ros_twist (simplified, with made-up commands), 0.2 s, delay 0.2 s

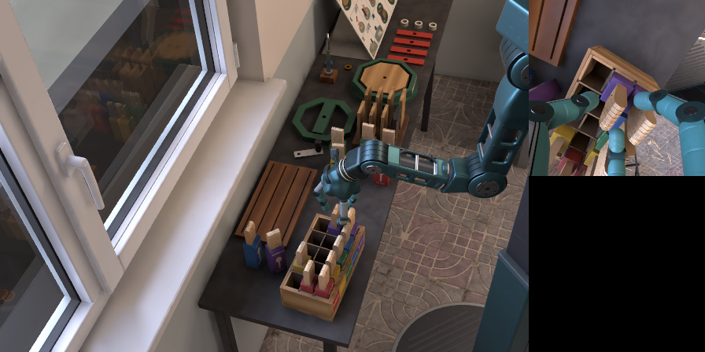R 287 321 166, 5 6 -100, -75 -66 -8, 45, tips 0 -31 152, 26 15 152, -27 15 152. Base. Camera -703 859 1527, 64 -23 -73, -42 -90 -9

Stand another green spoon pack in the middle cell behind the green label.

twist: {linear: {x: 0.098, y: -0.055, z: 0.155}, angular: {x: -0.08, y: 0.12, z: -0.61}}
gripper: {position: 0.046}
thumb: {thumb_x: 0.000, thumb_y: 0.000, thumb_z: 0.000}
index: {index_x: 0.000, index_y: 0.000, index_z: 0.000}
middle: {middle_x: 0.008, middle_y: -0.008, middle_z: -0.001}
cmd_vel: {linear: {x: 0.000, y: 0.000}, angular: {z: 0.00}}
